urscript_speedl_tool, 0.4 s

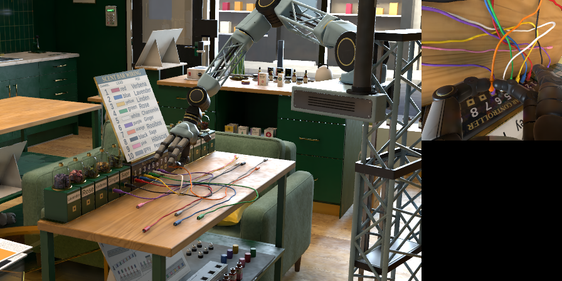R -127 632 2346, -31 85 -41, -34 -51 -79, 3, tips 0 -14 158, 30 93 177, 0 12 160, -30 94 177. Base. Camera 1569, 0 22 98, 100 -2 0

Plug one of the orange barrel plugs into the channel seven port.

speedl(in_tool([-0.027, -0.036, 0.020, -0.02, -0.03, 0.05]), a=5)
rq_move(255)
set_thumb([0.000, -0.005, 0.005])
set_index([0.000, -0.008, 0.003])
set_middle([0.000, 0.007, 0.007])
set_ring([0.000, -0.008, 0.003])
set_base([0.000, 0.000, 0.000])
